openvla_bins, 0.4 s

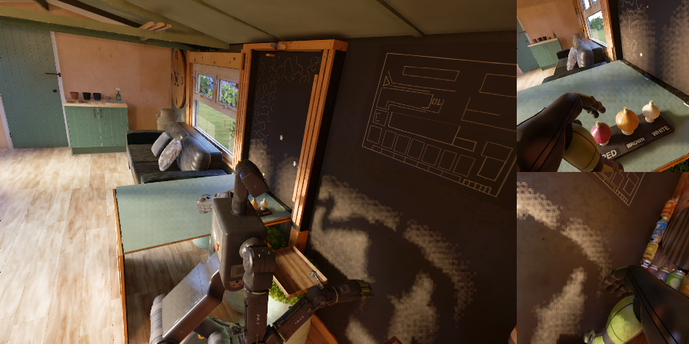R 423 513 1105, 63 54 56, 74 -64 -22, 70, tips 15 4 124, 21 89 125, 4 90 125, -12 90 122, -28 92 108. L -43 167 1770, 22 71 67, 45 53 -72, 82, tips 15 2 124, 24 -95 125, 6 -95 125, -10 -40 66, -22 -39 59. Base. Camera 1761, 11 -92 -37

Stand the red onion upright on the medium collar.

done
